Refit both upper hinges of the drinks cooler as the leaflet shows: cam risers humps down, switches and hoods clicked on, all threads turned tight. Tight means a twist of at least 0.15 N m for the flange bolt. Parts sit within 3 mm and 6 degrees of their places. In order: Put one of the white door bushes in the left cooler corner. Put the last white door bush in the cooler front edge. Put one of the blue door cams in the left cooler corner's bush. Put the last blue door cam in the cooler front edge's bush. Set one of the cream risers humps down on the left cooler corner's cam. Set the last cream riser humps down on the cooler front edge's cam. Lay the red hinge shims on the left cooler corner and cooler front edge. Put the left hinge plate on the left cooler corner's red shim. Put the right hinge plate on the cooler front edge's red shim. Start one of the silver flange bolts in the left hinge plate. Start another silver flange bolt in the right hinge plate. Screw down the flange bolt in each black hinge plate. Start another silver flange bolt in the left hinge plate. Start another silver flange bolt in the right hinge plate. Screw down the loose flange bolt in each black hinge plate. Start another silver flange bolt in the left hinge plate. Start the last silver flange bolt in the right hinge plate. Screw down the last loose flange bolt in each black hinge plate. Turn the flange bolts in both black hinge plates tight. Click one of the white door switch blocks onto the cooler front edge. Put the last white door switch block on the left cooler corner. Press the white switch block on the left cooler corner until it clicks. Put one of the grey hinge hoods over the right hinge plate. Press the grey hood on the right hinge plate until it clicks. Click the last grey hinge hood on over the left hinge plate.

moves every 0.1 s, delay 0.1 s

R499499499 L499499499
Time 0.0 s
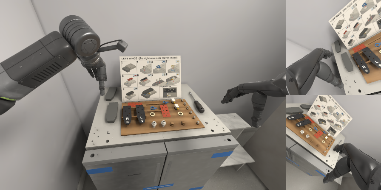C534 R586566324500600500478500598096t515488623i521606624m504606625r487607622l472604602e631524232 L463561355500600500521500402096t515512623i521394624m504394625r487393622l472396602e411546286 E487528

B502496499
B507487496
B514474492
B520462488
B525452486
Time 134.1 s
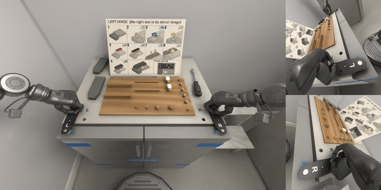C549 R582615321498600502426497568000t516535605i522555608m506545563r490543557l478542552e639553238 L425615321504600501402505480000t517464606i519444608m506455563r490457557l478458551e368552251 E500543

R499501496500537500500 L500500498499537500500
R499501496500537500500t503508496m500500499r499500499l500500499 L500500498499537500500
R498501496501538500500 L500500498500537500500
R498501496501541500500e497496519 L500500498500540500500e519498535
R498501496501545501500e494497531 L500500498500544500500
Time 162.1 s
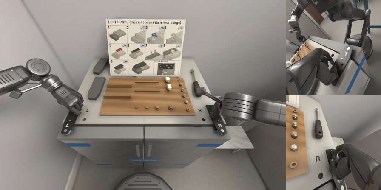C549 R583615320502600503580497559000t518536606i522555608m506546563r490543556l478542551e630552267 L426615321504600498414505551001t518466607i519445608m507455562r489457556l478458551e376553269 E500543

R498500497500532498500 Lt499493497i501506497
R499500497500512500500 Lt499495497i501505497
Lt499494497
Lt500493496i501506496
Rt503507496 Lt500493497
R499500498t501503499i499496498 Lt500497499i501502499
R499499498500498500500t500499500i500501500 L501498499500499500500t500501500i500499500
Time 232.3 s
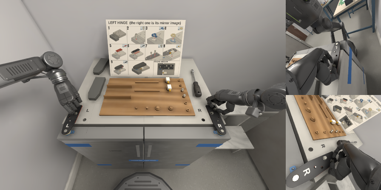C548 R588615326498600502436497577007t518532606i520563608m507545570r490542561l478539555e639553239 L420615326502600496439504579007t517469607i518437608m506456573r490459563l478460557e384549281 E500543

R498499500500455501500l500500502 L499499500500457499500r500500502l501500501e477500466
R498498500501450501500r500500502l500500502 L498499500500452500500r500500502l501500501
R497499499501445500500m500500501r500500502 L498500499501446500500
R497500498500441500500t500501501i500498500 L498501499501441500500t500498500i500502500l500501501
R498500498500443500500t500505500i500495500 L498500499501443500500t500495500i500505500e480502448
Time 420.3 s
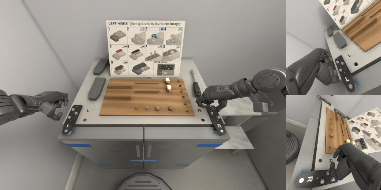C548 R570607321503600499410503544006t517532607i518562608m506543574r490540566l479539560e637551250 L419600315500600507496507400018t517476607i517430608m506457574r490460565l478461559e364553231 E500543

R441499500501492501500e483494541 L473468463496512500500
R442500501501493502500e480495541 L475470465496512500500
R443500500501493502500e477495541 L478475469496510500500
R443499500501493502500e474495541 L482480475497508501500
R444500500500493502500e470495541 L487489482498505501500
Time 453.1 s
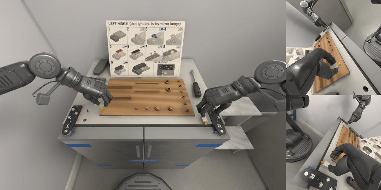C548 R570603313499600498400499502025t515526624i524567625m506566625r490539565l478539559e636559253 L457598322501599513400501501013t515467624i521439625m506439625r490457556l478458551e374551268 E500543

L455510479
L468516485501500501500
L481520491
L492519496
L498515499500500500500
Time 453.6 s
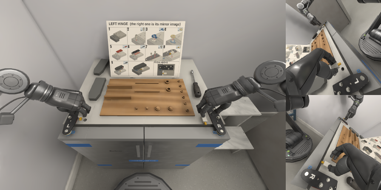C548 R570603313499600498400499502025t515526624i524567625m506566625r490540566l479539559e636559253 L438604313500599515400500501013t515467624i521439625m506439625r490457556l478458551e367554248 E500543

L500509500
hold
hold
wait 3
R501500500 L501499501
hold
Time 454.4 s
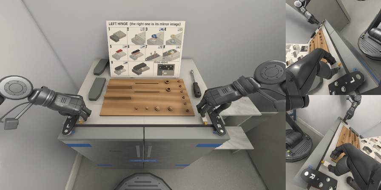C548 R570603313499600498400499502025t515526624i524567625m506566625r490540566l479539559e636559253 L437609313500599515400500501013t515467624i521439625m506439625r490457556l478458551e367554247 E500543

L501499500t506455474m499523488
hold
hold
hold
L500500500499501499500
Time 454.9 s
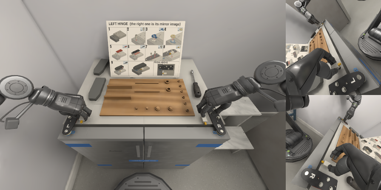C548 R570603313499600498400499502025t515526624i524567625m506566625r490540566l479539559e636559253 L437609313500599515400500501013t514467624i521439625m506439625r490457556l478458551e367554248 E500543

L499501500498502498500
L499502500497503497500
L499503499
L500504499498501499500
L500504499
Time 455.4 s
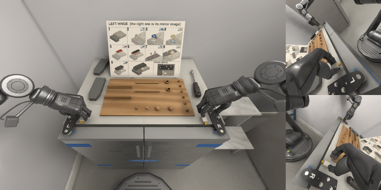C548 R570603313499600498400499502025t515526624i524567625m506566625r490540566l479539559e636559253 L437610313503599512400503504013t514467624i521439625m506439625r490457556l478458551e367555249 E500543

L500503499
L499501498
L499500498499500500500
L500500500496500500500
L501501503493500500500
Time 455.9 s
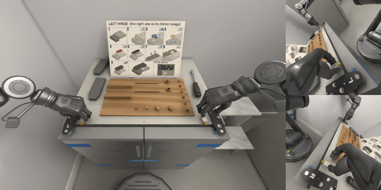C548 R570603313499600498400499502025t515526624i524567625m506566625r490540566l479539559e636559253 L437611312504599511400503504013t514467624i521439625m506439625r490457556l478458551e367555249 E500543

L501502504491500500500
L500502504491500500500
L500502502493500500500
L500501501496500500500
hold
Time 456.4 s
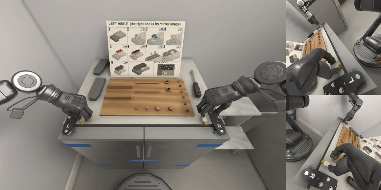C548 R570603313499600498400499502025t515526624i524567625m506566625r490540566l479539559e636559253 L437612313504600497400504503013t514467624i521439625m506439625r490457556l478458551e369556255 E500543

hold
hold
L500502499t508454473i498525488m499524486
L500504499500499501500
L500505499t508453472
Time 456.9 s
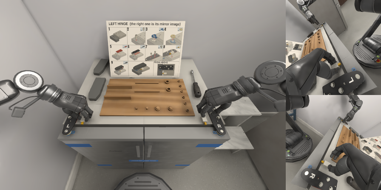C548 R570603313499600498400499502025t515526624i524567625m506566625r490540566l479539559e636559253 L437613313504600496400504503013t514467624i524440625m506439625r490457556l478458551e369556256 E500543

L500505499i495521490
hold
hold
Lt508454472i500528487
Li501529486m500522488
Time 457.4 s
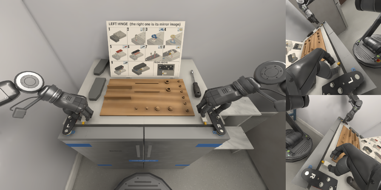C548 R570603313499600498400499502025t515526624i524567625m506566625r490540566l479539559e636559253 L437614314503600496400503502013t515467624i518438625m505440625r490457556l478458551e369557256 E500543

hold
L500504499500503500500t505454472i497526488m500523487
L500504499499508500500i496523489m498524486
L500504499499509500500t506453472i495522490
L499504499500506500500i493517493m499524487e502498506
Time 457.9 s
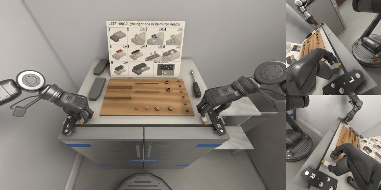C548 R570603313499600498400499502025t515526624i524567625m506566625r490540566l479539559e636559253 L437614314503600496400503509013t512468624i529442624m506439625r490457556l478458551e370557257 E500543

Lt511453472m498526485
L500504501i499525488m499525486
Li497524489
L500504500499499500500
L500504500499493500500t510453472i496522490m500524487
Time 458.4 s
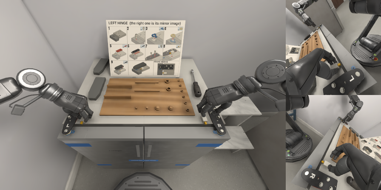C548 R570603313499600498400499502025t515526624i524567625m506566625r490540566l479539559e636559253 L437613313503600496401503512013t512468624i525440625m505439625r490457556l478458551e370555258 E500543

L500504500500487500500i495520491
L500504499500488500500
hold
Lt511453472m499525486
hold
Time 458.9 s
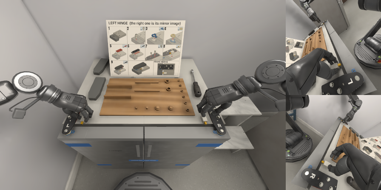C548 R570603313499600498400499502025t515526624i524567625m506566625r490540566l479539559e636559253 L437613313503600496400503498013t512468624i526441625m506439625r490457556l478458551e369555255 E500543

hold
L500506499500496500500
L500508500500492500500
L499508499500493500500
Lt511453471i494521490
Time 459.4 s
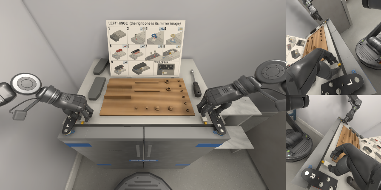C548 R570603313499600498400499502025t515526624i524567625m506566625r490540566l479539559e636559253 L437613314504600497400503491013t513468624i526441625m505439625r490457556l478458551e368555253 E500543

Lt509452471i493523489
hold
L499508499499500500500
L499506500t505473489i495511496m500513494
L499502500t501500500i501500500m500501500
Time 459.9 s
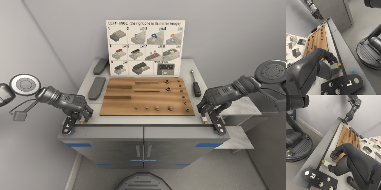C548 R570603313499600498400499502025t515526624i524567625m506566625r490540566l479539559e636559253 L437613314504600497401503490013t512468624i527441625m506439625r490457556l478458551e368555253 E500543

L499500500t501501500i502500500m500499500
Lt501502500i502499500m499499500
L499500499t501501500i502499500m499499500
Lt500502500i501498500m500498500
L500494499500500498500t501505500i500494500m500495500r500500503l500502503
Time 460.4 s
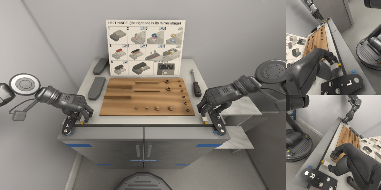C548 R570603313499600498400499502025t515526624i524567625m506566625r490540566l479539559e636559252 L437613313504600497401503490019t513471624i529439625m505436626r490457556l478458551e368555252 E500543

L499486500500500495500t502503500i496494500m501494500r500501504
L498480501499500489500t502501500i497496500m501497500r500502507l501502506
L496479502499500482500t501499500i496499500m501501500l500500504
L495484503499499483500r499500504l501500502
L497491502500499490500i498500500m500502500r500500502l500500502
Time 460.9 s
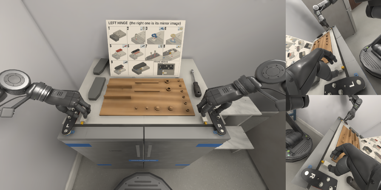C548 R570603313499600498400499502025t515526624i524567625m506566625r490540566l479539559e636559253 L437606314521598496403521490026t515474624i526433625m507432625r490459563l478460556e367555250 E500543

Lt500499500r500500502
hold
Lr500500502l500500501
Lt501500500r500501501
Lt515495500i501489501m500495502r500500502
Lt539476492i502464498m500472504r500502515l501502505
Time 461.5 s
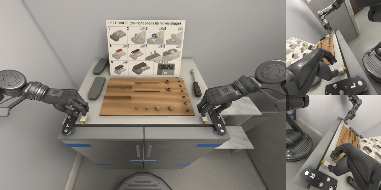C548 R570603313499600498400499502025t515526624i524567625m506566625r490540566l479539559e636559253 L437604314526596496404526489025t518472624i524431625m507433626r490460566l478460558e367555248 E500543

Lt550457477i502440485m499440496r496477547l497494529
Lt537443462i501441475m498427480r493426549l488459545
Lt504442455i500461477r492396514l477425527
Lt490462470i500481484l482428502
Lt492485488i500495496m499490491r500470486l495453483
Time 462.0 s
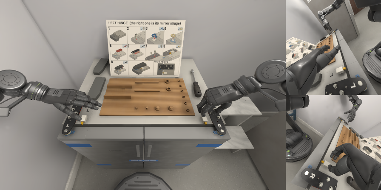C548 R570603313499600498400499502025t515526624i524567625m506566625r490540566l479539559e636559253 L437604314526596496404526489029t563402578i526361602m505354609r482366607l459396600e367555248 E500543

Lt499501501i497507507m499502502r501496497l501488492
Lt498515510i491538525m499537517r501523514l502502501
Lt488528513i490569527m500587506r504571510l507539515
Lt476539508i494577516m502595470r506594475l515572495
Lt466541496i499557502m502565453r506571453l516570468
